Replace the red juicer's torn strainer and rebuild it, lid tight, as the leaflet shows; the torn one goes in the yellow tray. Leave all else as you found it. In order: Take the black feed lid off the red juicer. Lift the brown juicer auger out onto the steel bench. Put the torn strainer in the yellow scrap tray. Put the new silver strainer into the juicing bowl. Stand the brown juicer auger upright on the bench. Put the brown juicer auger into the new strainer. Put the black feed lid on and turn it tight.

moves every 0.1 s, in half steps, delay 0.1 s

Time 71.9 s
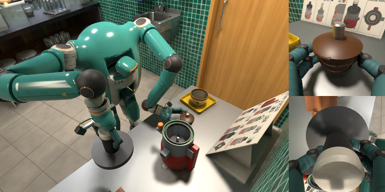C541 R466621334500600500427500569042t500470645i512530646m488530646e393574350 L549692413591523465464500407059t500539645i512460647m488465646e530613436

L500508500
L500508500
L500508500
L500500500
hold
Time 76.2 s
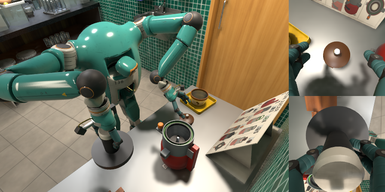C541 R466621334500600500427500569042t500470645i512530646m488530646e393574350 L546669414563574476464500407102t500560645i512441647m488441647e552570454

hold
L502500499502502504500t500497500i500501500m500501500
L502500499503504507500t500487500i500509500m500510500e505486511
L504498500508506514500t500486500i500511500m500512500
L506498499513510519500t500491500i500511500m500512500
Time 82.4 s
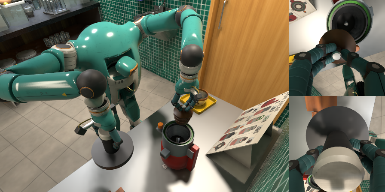C541 R466621334500600500427500569042t500470645i512530646m488530646e393574350 L533627373499600501403500474008t500515645i512491646m488490646e542562448

L477498449500522500500
L485498467500514500500
L495498485
L500500496497502499500
hold
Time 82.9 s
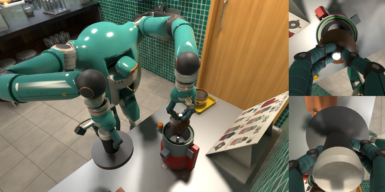C541 R466621334500600500427500569042t500470645i512530646m488530646e393574350 L529627363500600500401500489008t500515645i512491646m488490646e531568438

hold
L498512501
L498528501
L501546502
L501556502e505518498
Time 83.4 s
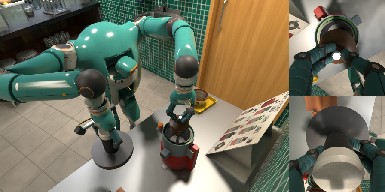C541 R465621334500600500427500569042t500470645i512530646m488530646e393574350 L529633363500600500401500489008t500515645i512491646m488490646e533570438

Ri500472490m500472491 L498550501e503516497
L498534501
L500518500
hold
hold
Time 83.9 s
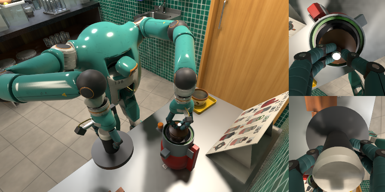C541 R466621334500600500427500569042t500470645i512530646m488530646e393574350 L529642363500600500401500489008t500515645i512491646m488490646e533573437

hold
hold
L500504500
L500508500
L501510502
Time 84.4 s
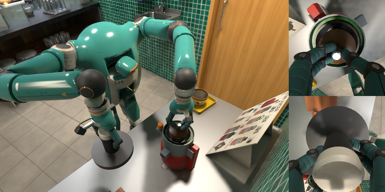C541 R466621334500600500427500569042t500470645i512530646m488530646e393574350 L529643363500600500401500489008t500515645i512491646m488490646e533574437

L501510502
L500510500
L498510501
L498510501
L500510500
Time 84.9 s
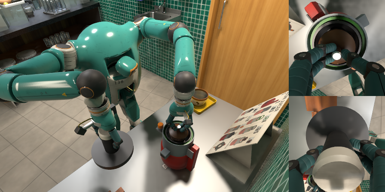C541 R466621334500600500427500569042t500470645i512530646m488530646e393574350 L529646363500600500401500489008t500515645i512491646m488490646e534575437

L500510500
L500510500
L500510500
L500510500
L498510501m500508496
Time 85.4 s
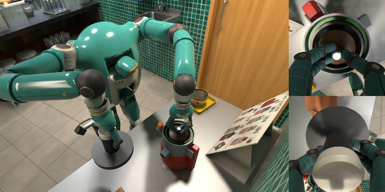C541 R466621334500600500427500569042t500470645i512530646m488530646e393574350 L529649363500600500401500489008t500515645i512491646m488490646e534577437

L498510501
L500510500
L500510500
L500510500
L500512500
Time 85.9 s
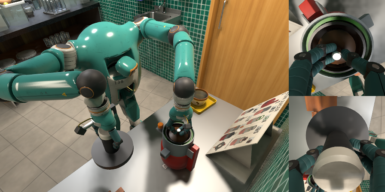C541 R465621334500600500427500569042t500470645i512530646m488530646e393574350 L529651363500600500401500489007t500515645i512492646m488491645e534578436

L500498500
hold
hold
hold
hold
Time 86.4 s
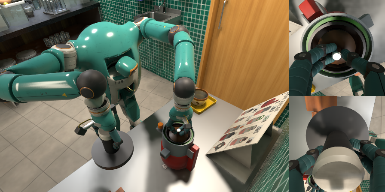C541 R466621334500600500427500569042t500470645i512530646m488530646e393574350 L529651363500600500401500489007t500515645i512492646m488490645e534578436

hold
R500498500 L500500500t500493498i500505498m500506498
Lt500498499i500502499m500502499
Lt500501500i500499500m500499500
Lt500502500i500498500m500498500
Lt500503500i500497500m500497500
Lt500504500i500496500m500496500
Lt500512500i500482500m500485500
Lt500510500i500482500m500484501
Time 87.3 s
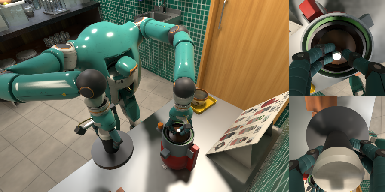C541 R466621334500600500427500569042t500470645i512530646m488530646e393574350 L529651363500600500401500489016t500520645i512487646m488486646e534578436

Li500487500m500488501
hold
R503498501 L500498500i500499500
R513498505 L500486500
R528500514 L502472504
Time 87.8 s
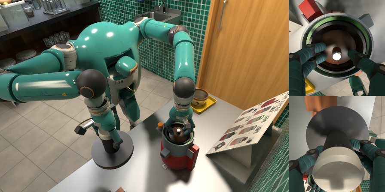C541 R466621334500600500427500569042t500470645i512530646m488530646e394574350 L529651363500600500401500489040t500529645i512472647m488472647e534578437

R551502526 L513456519
R572502534 L525446537
R586502541 L538456557
R591502543e584498507 L548474575
R594504544e588496511 L552484582
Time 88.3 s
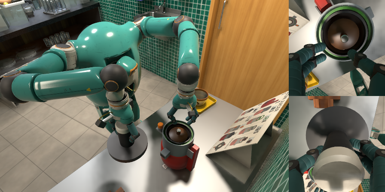C541 R483622342500600500427500569042t500470645i512530646m488530646e412575350 L535640373500600499401500489040t500529645i512472647m488472647e545567448

R591502543e588498516 L552484582
R591504543e588504520 L552488582
R591502543e589502528 L553486581
R591502543e588502536 L553486581
R591504543e589502544 L552486582
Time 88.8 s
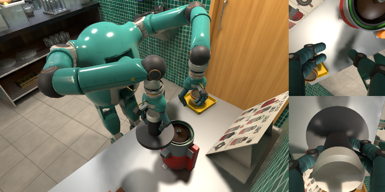C541 R508623354499600500427499569042t500470645i512530646m488530646e436575357 L550636395500600499401500489040t500529645i512472647m488472647e559561470

R593508542e590504550 L552488584
R587512538e583506555 L553486581
R560538528 L549488577
R528556514 L542488567
R505556502499500498500 L531494550
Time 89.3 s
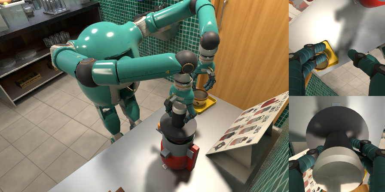C541 R528627364499600500427499569042t500470645i512530646m488530646e454577368 L563633415500600499401500489040t500529645i512472647m488472647e565559489

R500540500 L520494531
R500526500 L508496514
R500522500
R500512500 L500500500
hold
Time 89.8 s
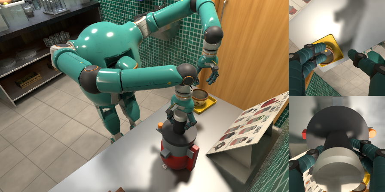C541 R529639364500600500427500569042t500470645i512530646m488530646e454584367 L567632423500600500401500489040t500529645i512472647m488472647e566559496

hold
hold
R500498500500502500500
R500500500500514500500
R500502500500528500500
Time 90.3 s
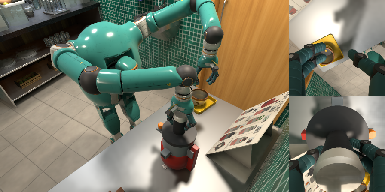C541 R529639364500600500429500570042t500470645i512530646m488530646e454584367 L567632423500600500401500489040t500529645i512472647m488472647e566559496

R500504500502546499500
R500504500502562499500
R500504500500574500500
R500504500500584500500
R499504498500588500500
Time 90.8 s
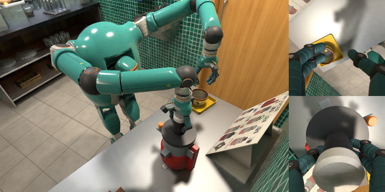C541 R529639364500600500475500597042t500470645i512530646m488530646e454584366 L567632423500600500401500489040t500529645i512472647m488472647e566559496

R499504498500586500500
R499504498500586500500
R497502499500588500500
R497502499501588502500
R499502498503588501500
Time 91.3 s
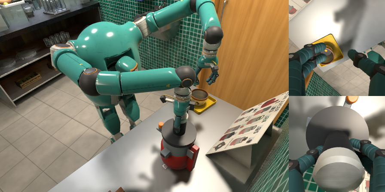C541 R529640364500600500547500589042t500470645i512530646m488530646e453585366 L567632423500600500401500489040t500529645i512472647m488472647e566559496

R497502499500586500500
R497504499500588500500
R498502501502588499500
R498502501502588499500
R498502501500588500500 L500500500
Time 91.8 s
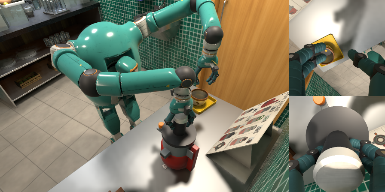C541 R529640364500600500598500519042t500470645i512530646m488530646e453586366 L567632423500600500401500489040t500529645i512472647m488472647e566559496

R498502501500586500500
R498502501502578499500
R498502501502570499500
R498502501500556500500
R498500501500542500500
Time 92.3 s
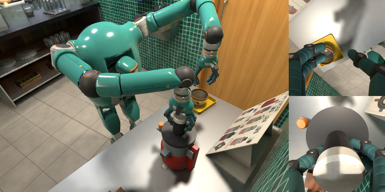C541 R529640364500600500586500449042t500471645i512530646m488530646e453587366 L567632423500600500401500489040t500529645i512472647m488472647e566559496

R498502501500532500500
R497502499500528500500
R497502499500526500500
R498502501500524500500
R497500499500518500500
